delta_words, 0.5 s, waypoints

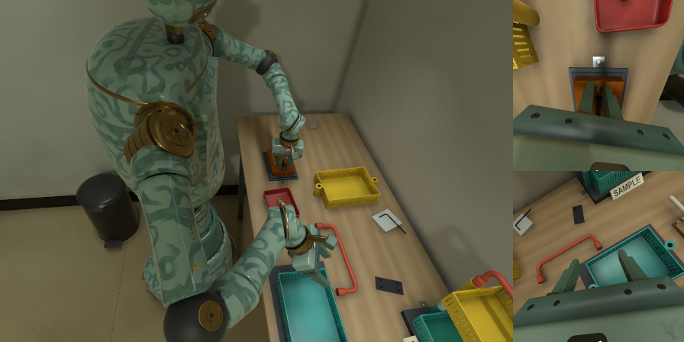R 225 719 343, 63 77 -13, -19 -1 -98, 69. L 159 811 794, 0 100 -1, -100 1 7, 17. Base. Camera 861, 5 73 68, 100 -7 0

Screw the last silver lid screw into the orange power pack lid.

R right 0 L right 1 up 8 near 3 tipnear 1 ccw 57 tipleft 1 B500500500
